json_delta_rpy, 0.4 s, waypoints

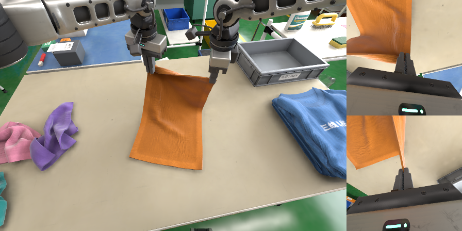R 522 -127 180, 9 -2 -100, 98 -18 9, 2. L 574 79 178, 9 0 -100, 39 92 3, 4. Base. Head 0 53. Camera 115 0 518, 60 0 -80, 0 -100 0

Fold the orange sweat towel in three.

{"right": {"position": {"x": 17.8, "y": -7.9, "z": -18.4}, "rotation": {"roll": 0.0, "pitch": -0.2, "yaw": -0.1}, "grip": 0.00}, "left": {"position": {"x": 18.7, "y": -7.8, "z": -17.2}, "rotation": {"roll": 0.2, "pitch": -0.4, "yaw": 0.0}, "grip": 0.00}, "base": {"forward": 0.1, "left": 0.0, "turn_left": 0.0}}
